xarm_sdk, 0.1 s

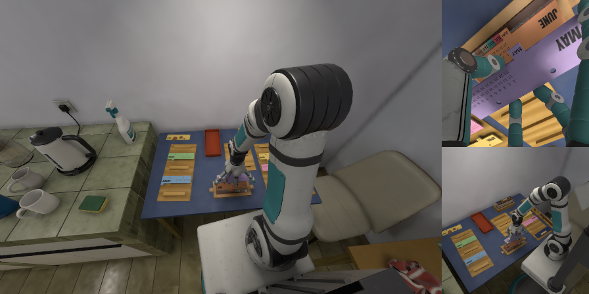R 395 2 102, 1 1 -100, 98 -18 1, 49, tips 0 -33 147, 95 -31 142, 18 26 147, -19 27 146, -103 -33 138. Base. Camera 15 168 844, 62 -16 -77, -24 -97 0
arm.set_servo_cartesian([395.2, 1.8, 101.6, 179.6, -0.8, 79.8])
arm.set_gripper_position(263)
arm.move_thumb(0.0, -32.8, 146.8)
arm.move_index(95.2, -30.7, 142.1)
arm.move_middle(18.2, 25.7, 146.5)
arm.move_ring(-19.4, 26.8, 145.8)
arm.move_little(-103.0, -33.2, 137.8)
base.move(0.0, 0.0, 0.0)

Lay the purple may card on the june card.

arm.set_servo_cartesian([384.2, 8.0, 93.6, 179.9, -1.0, 79.8])
arm.set_gripper_position(184)
arm.move_thumb(0.0, -27.0, 144.6)
arm.move_index(95.6, -31.1, 141.7)
arm.move_middle(17.0, 20.1, 144.6)
arm.move_ring(-19.0, 23.3, 144.9)
arm.move_little(-102.5, -33.1, 138.5)
